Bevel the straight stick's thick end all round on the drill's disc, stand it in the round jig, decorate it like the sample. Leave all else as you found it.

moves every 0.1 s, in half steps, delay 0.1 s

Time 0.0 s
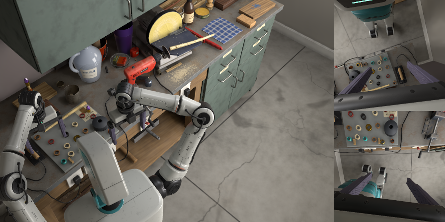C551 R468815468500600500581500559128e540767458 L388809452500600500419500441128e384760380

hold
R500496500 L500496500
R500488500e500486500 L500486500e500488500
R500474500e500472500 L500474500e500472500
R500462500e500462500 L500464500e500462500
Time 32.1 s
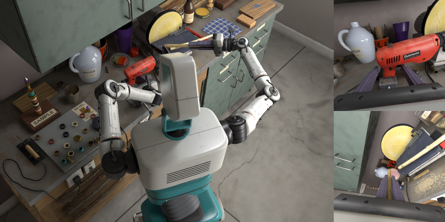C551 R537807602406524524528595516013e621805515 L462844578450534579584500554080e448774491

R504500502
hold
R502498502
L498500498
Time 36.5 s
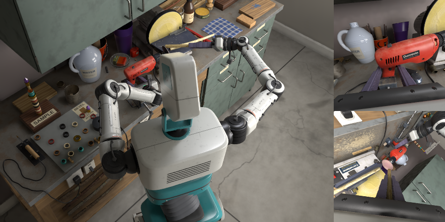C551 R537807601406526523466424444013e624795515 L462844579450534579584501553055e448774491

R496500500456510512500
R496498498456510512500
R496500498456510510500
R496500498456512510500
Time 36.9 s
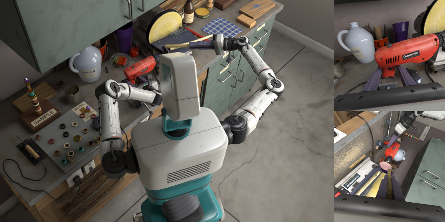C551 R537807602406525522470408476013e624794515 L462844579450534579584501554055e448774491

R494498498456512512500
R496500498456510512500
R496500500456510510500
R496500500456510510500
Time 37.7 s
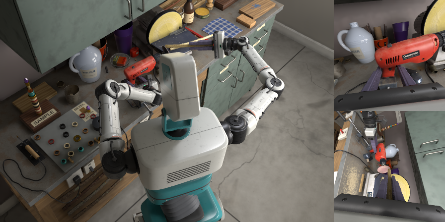C551 R537807602406525522487411544013e624792515 L462844579450534579584501554055e448774491

R496500498456512510500
R496500498456512512500e502488500
R496500498456510512500
R496500498456510512500
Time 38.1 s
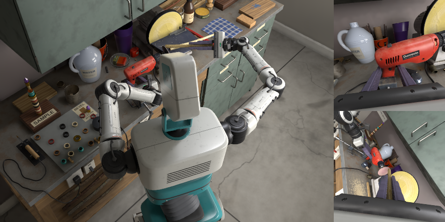C551 R537807602406524522499430572013e624791515 L462844579450534579584501554055e448774491

R496500498456510510500
R496498498456510510500
R496500500456510510500
R496500498456510512500
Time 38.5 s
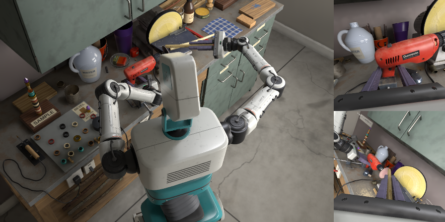C551 R537807602406524522512463592013e624789515 L462844579449534579584501554055e448774491

R496500498456510512500
R496500498456510512500
R496498498456510510500
R496500498456510510500
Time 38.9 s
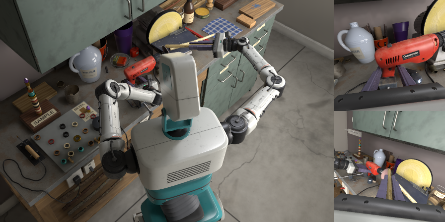C551 R537807602405524522521492597013e624788515 L462844579449534579584501554055e448774491

R496500498458510510500
R496500498456510512500
R494498498456512512500
R494500498456512510500
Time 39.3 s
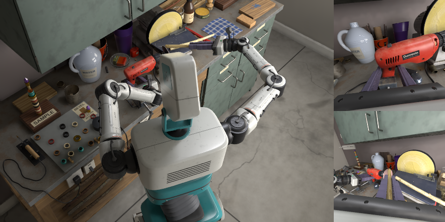C551 R537807602406524523530531590013e625787515 L462844579449534579584501554055e448774491

R496500498456510510500
R496500498456510512500
R496500498456510512500
R496498498456510512500
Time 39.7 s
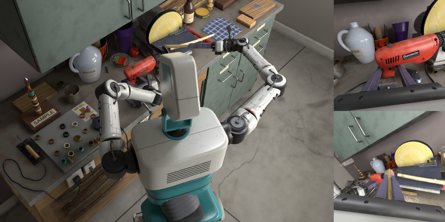C551 R537807602406524524533558575013e625786515 L462844579449534579584501554055e448774491

R496498498456510510500
R496500498456510510500
R496500498456510512500
R496498498456510512500
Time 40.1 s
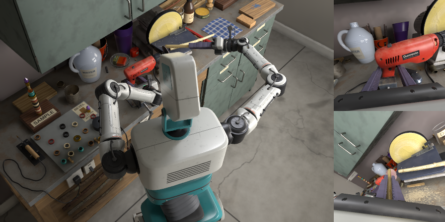C551 R537807602406524524532584544013e625785515 L462844579449534579584501554055e448774491

R496498500458510510500e496488502 L496500496502500498537
R504498504470506508500
R510496506482504504500
R510496506
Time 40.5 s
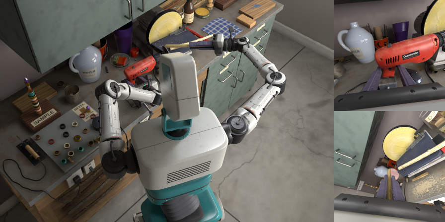C551 R538807602406524523529593522013e624783515 L462844579450534579584501554064e448774491

hold
L500498500500500500500
hold
L502500500
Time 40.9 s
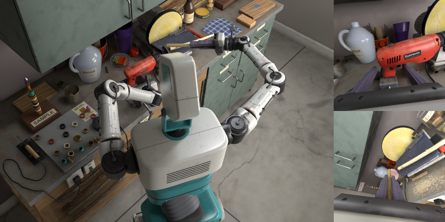C551 R539807603406525523529593520013e624783515 L461844578449534579584500554092e448774491

hold
hold
hold
hold
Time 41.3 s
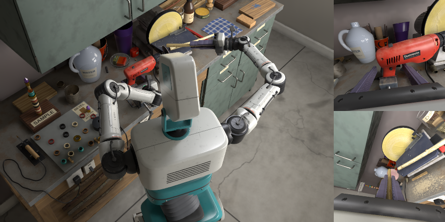C551 R539806603406525523529593520013e624783515 L462844578450534579584500554092e448774491

hold
hold
R518496490502494504500 L508494486
R536490476504488508500 L520486468
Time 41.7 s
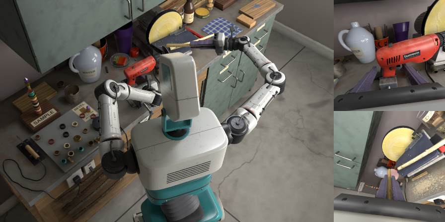C551 R539806602406524523529593521013e624783515 L462844578450534579584500554092e448774491

R552478459506480512500 L531478452
R551468439506474516500 L539468442500504500460e506464492
R517448420508468520500 L543444446500522500460e482438480
R481434406510466522500 L542420458500542498460e446412459
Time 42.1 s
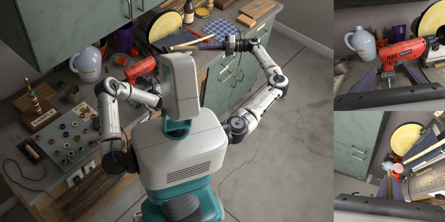C551 R549801592401514508516595528013e627785513 L469838567453535581586500550092e449769490

R453426399512466522500 L540404472502550498500e429406443
R447426401512466524500 L540396484502554498460e421416431
R447428405510466526500 L540392492504554500480e417426421
R449432409510468526500 L538390494506554500500e417442415
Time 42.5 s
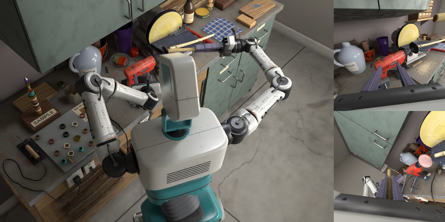C551 R538783568402494481487592538013e629785510 L479814562491533594600499510052e430746474

R453438417510472522500 L538392494506554500500e409472417
R461446430508476520500 L536394492508552498500e403506427
R473462450504482514500 L530406492510544498500e415526441
R484476468502488510500 L524420494510538500500e436530457
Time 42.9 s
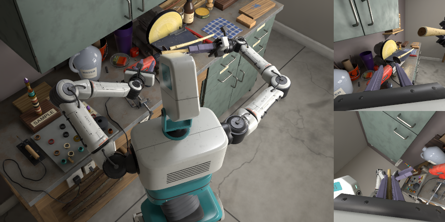C551 R530772554408483464469587539013e628785512 L486794560523529593597499476044e416743461

R492486484502494506500 L518442496506528500500e456528474
R496494494 L512462498504518498500e472524486
L506482500504510498500e484518496
R500500500 L502492500e490512500
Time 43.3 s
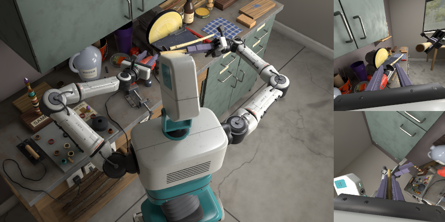C551 R528770551410480460464585538013e627785513 L490783559540524588591500459044e405749455

L500496500e496508502
L500500500e498506500
hold
hold
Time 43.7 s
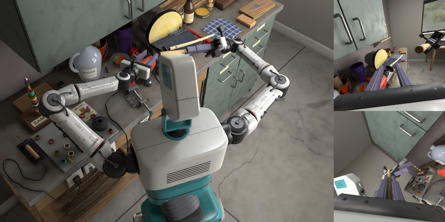C551 R528770551410480460464585538013e627785513 L490783559540524588591500458044e405750455

hold
B500500507
B500500520
L498500500 B500500535
R496500500500498500500 L496500500 B500500547
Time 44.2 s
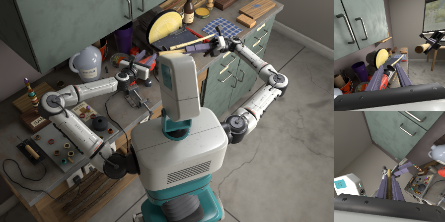C551 R525770551411480458463585537013e625785515 L487783558538524589592500461044e404750452

R496500500 B500500557
B500500565
L498500498 B500500571
B500500573
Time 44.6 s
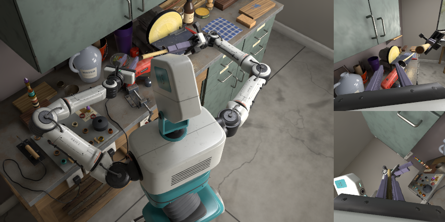C551 R504770550420480443457585530013e607785532 L464783551523524594597500477044e401750431

B500500572
R500500500 B500500568
B500500561
B500500552
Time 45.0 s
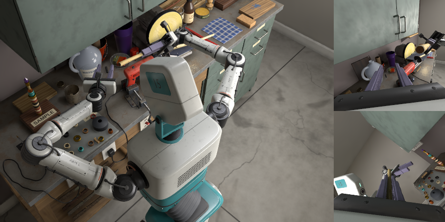C551 R477770543435480427452585520013e582785548 L438783535502524597600500498044e402750405

L502500502 B500500541
B500500527
R502500502500502500500 L502500502 B500500513
R504500502 L504500502
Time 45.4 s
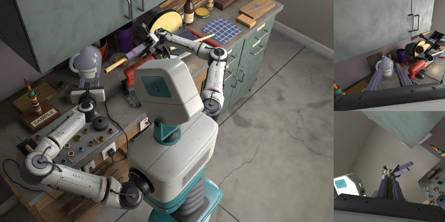C551 R462770536444480419449585514013e565785555 L424783523489524597599500511044e405750390

hold
hold
L498500500
hold
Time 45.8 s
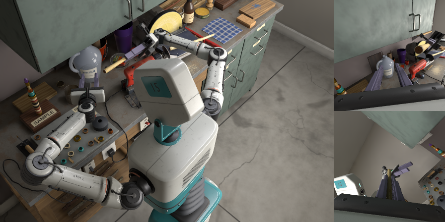C551 R462770536444480420450585514013e566785555 L424783523489524596599500512044e406750389

hold
L498508484498500500540e494508484
R498502498502500500500 L496518466494502500540e492512468
R490514492516502500500 L493526448490504500540e497506450
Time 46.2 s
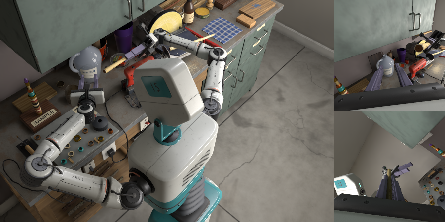C551 R461770536444480419450585514013e565785555 L424784521489525596599500512044e405751388

R482528488532504498500 L491534434486504500540e505496436
R476540482548504499500 L491542418484506498540e511498422
R472548480558502499500 L489548410482506498536e515500412
R468552478562500497500 L487550406482506498500e523500412
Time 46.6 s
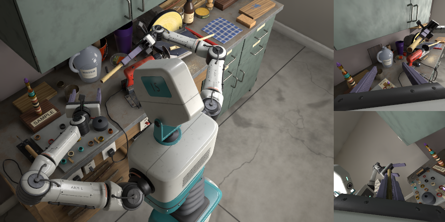C551 R457777533442503418450578538013e564782555 L422792505492535593600500508103e406752374

R468554480562496497500 L489550408482506500500e525504414
R470552484560494497500 L491542420482506500500e521514424
R472552484560490497500 L491536434486504500500e517524440
R472552484560486495500 L495528452490502500500e510524456
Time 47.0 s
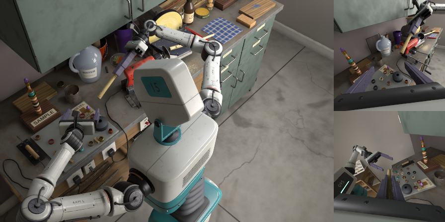C551 R451789528446541427450554567013e558775555 L420801486496546589600500504110e410755355

R472550484560484493500 L496518470492502500500e504520470
R474550486558482493500 L498510484e502514486
R476548488556480491500 Le498512494
R476546488556476487500 L500500498498500498500
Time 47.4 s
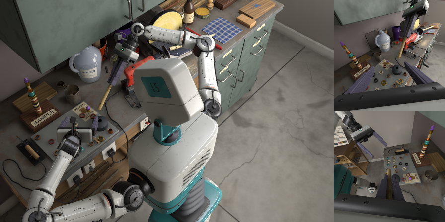C551 R444801525459576449440520577013e545764553 L419805480497549587600501503110e411760348

R476546488554476485500
R472548486544478486500 L500500500500500500500
R472548484532482490500
R474540484518490494500
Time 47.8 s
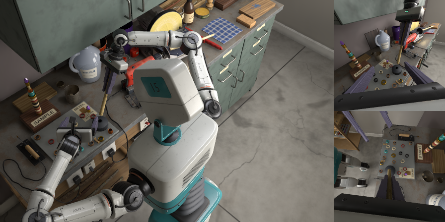C551 R439810522474592470429503571013e533757548 L419805480498550587600500503110e411760348

R480528486
R490514490 L500500500
R496506496
hold
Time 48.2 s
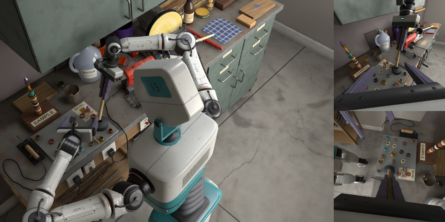C551 R435815519476594475428500569013e526757546 L419805480498550587600500502110e411760348

hold
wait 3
R500506498
R500514498
R500516500
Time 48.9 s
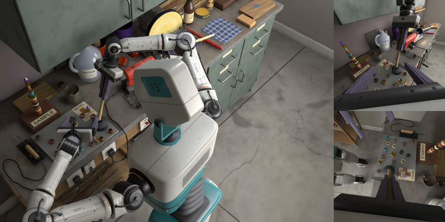C551 R435816519476594474428500569013e526757546 L419805480498550587600500503110e411760348

R500512502
R502508502
R504504502
R504500504
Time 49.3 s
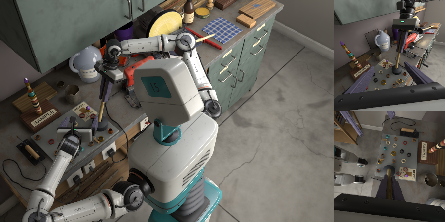C551 R436819519476594474428500569013e526758547 L419805480498550587600500503110e411760348

R502500502502500498500
R492496492510500490500
R482494482518500482500
R478496476522500478500
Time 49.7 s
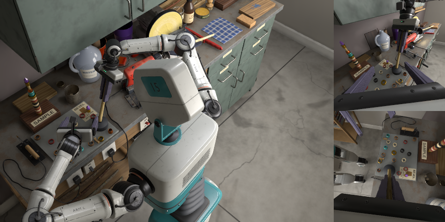C551 R435818518480596479428500569013e520755543 L419805480498550587600500503110e411760348

R478498476522500480500
R478500478522500480500
R478502478522500480500
R486504484514500488500
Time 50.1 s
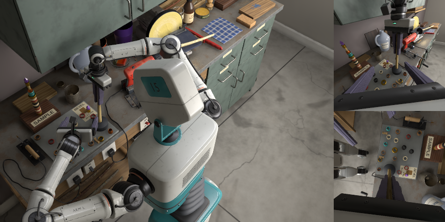C551 R430818514494600493428501569013e508751533 L419805480498550587600500503110e411760348

R494506494
hold
R498502500
hold
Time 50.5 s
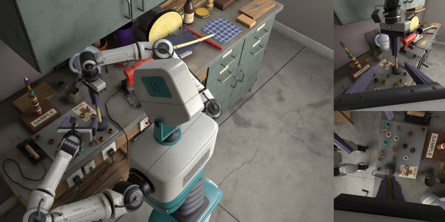C551 R429819512499600499428500569013e502751528 L419805480498550587600500503110e411760348

hold
hold
hold
R500512500
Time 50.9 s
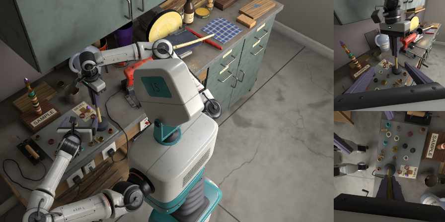C551 R428819512500600499428500569013e502751528 L419805480498550587600500503110e411760348

R500522500
R498524500
R498520500
R498514498
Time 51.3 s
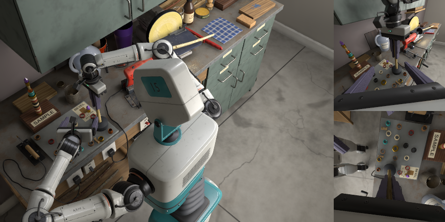C551 R428823512500600499428500569013e502752529 L419805480498550587600500503110e411760348

R500510500
R500506500
hold
hold
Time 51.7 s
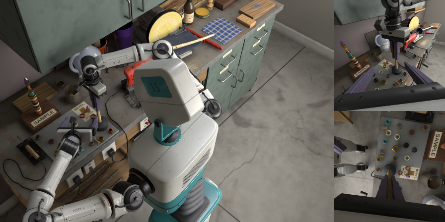C551 R428824512500600499428500569013e502753529 L419805480498550587600500503110e411760348

R500500500500500500500
hold
hold
hold
R500500500500500500531
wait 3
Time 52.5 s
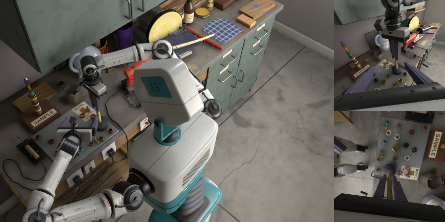C551 R428824512500600499428500569032e502753529 L419805480498550587600500503110e411760348

hold
hold
R504498504 L502508502498504500460
R514494516 L506522506496514502460e490510510
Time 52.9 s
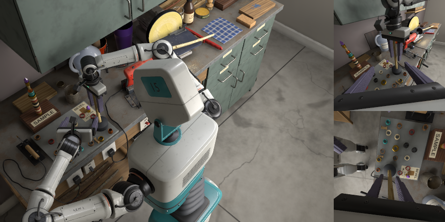C551 R429824512500600499428500569044e502753530 L419805480499550586600500501110e411760348

R528490530 L512538512494526504460e478528520
R540482542498500502500 L516552516492534504500e470540530
R545474547494500506500 L518562516490540504460
R546468545486500512500 L520564516490542506460
